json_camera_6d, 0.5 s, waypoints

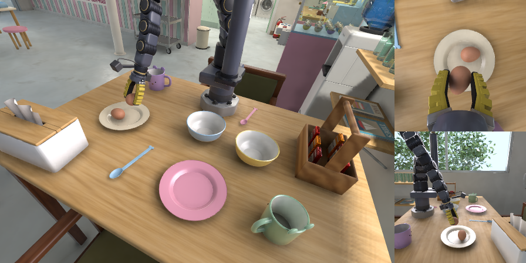R -231 -122 662, -39 84 38, -72 -54 44, 39. Camera 450, 8 -75 -66
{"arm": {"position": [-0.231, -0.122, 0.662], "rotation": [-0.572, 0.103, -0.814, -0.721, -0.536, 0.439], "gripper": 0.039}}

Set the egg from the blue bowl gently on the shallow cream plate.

{"arm": {"position": [-0.237, -0.118, 0.672], "rotation": [-0.577, 0.087, -0.812, -0.700, -0.565, 0.437], "gripper": 0.034}}
